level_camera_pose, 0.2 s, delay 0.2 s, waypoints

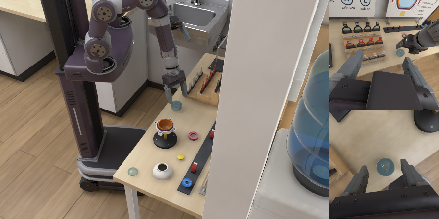R 52 982 1144, 18 95 -26, -82 -1 -58, 74. L 67 819 1369, 46 54 -71, -79 -11 -60, 94. Base. Camera 1062, 0 68 73, 100 1 0
R513745536518595474418499442074 L517705592546554429421489440094 B500500500

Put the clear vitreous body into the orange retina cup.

R513748536
